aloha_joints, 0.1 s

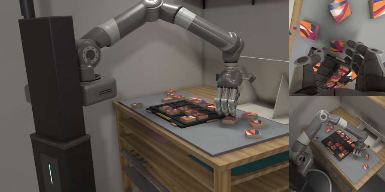R joints 12 61 -55 89 34 72 75, 463 -452 74, -2 0 -100, -100 -5 2, 55, tips 0 -40 176, 30 38 178, 0 38 178, -30 38 178. Torso joints 827. Base. Camera -777 -997 482, 75 62 -24, 62 -78 -6
[0.215, 1.057, -0.964, 1.558, 0.590, 1.250, 1.310, 0.36, 0.000, -0.040, 0.176, 0.030, 0.038, 0.178, 0.000, 0.038, 0.178, -0.030, 0.038, 0.178, 0.827, 0.000, 0.000, 0.000]

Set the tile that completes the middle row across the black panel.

[0.210, 1.061, -0.964, 1.562, 0.597, 1.243, 1.318, 0.37, 0.000, -0.040, 0.176, 0.030, 0.038, 0.178, 0.000, 0.038, 0.178, -0.030, 0.038, 0.178, 0.828, 0.000, 0.000, 0.000]
